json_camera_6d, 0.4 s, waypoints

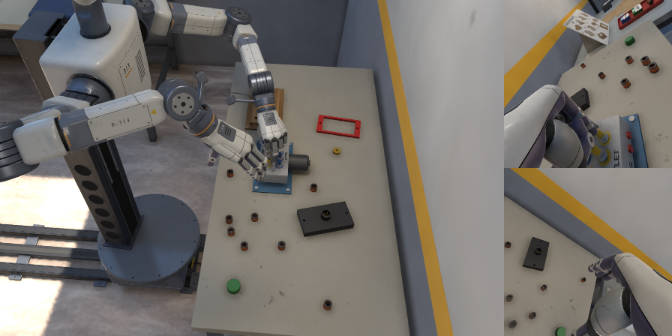R -36 -6 1003, 0 63 77, 99 13 -11, 96, tips 15 -12 123, 21 106 124, 4 106 125, -13 107 122, -28 104 102. L 52 -38 1386, 7 81 58, -25 -55 80, 0, tips 21 -44 80, 17 -47 124, 6 -44 74, -10 -40 66, -22 -39 59. Base. Camera 1144, 0 -63 -77
{"right": {"position": [-0.036, -0.006, 1.003], "rotation": [0.167, -0.762, 0.626, 0.986, 0.130, -0.106], "gripper": 0.096, "thumb": [0.015, -0.012, 0.123], "index": [0.021, 0.106, 0.124], "middle": [0.004, 0.106, 0.125], "ring": [-0.013, 0.107, 0.122], "little": [-0.028, 0.104, 0.102]}, "left": {"position": [0.052, -0.038, 1.386], "rotation": [-0.965, 0.203, -0.168, -0.254, -0.547, 0.798], "gripper": 0.000, "thumb": [0.021, -0.044, 0.080], "index": [0.017, -0.047, 0.124], "middle": [0.006, -0.044, 0.074], "ring": [-0.010, -0.040, 0.066], "little": [-0.022, -0.039, 0.059]}, "base": [0.000, 0.000, 0.000]}

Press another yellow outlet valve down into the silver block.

{"right": {"position": [-0.034, -0.005, 1.003], "rotation": [0.168, -0.762, 0.625, 0.986, 0.131, -0.105], "gripper": 0.096, "thumb": [0.015, -0.012, 0.123], "index": [0.021, 0.106, 0.124], "middle": [0.004, 0.106, 0.125], "ring": [-0.013, 0.107, 0.122], "little": [-0.028, 0.104, 0.102]}, "left": {"position": [0.056, -0.059, 1.388], "rotation": [-0.965, 0.202, -0.169, -0.255, -0.556, 0.791], "gripper": 0.000, "thumb": [0.021, -0.044, 0.080], "index": [0.017, -0.048, 0.124], "middle": [0.006, -0.043, 0.075], "ring": [-0.010, -0.040, 0.067], "little": [-0.022, -0.039, 0.059]}, "base": [0.000, 0.000, 0.000]}
